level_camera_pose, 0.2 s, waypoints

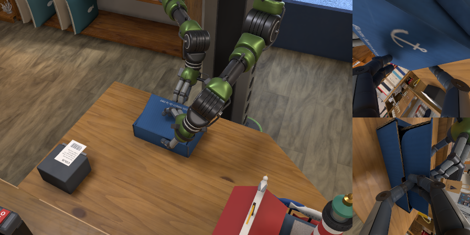R -12 931 919, -38 57 -73, -26 -82 -51, 0, tips 0 -2 144, 12 2 145, -12 3 144. L -55 929 813, -53 62 57, -15 60 -79, 74, tips 0 46 145, 12 -47 146, -12 -45 147. Base. Camera 1014, -2 73 68, 100 2 0
R497733480462557427474418449000t500500500i500500500m500500500 L486732453447562557485560421074t500500500i500500500m500500500 B500500500

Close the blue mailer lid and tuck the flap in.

R497730483462557427474418449000t500498499i500502499m500504500 L487735455443566549482548414052t500485498i500512500m500511499
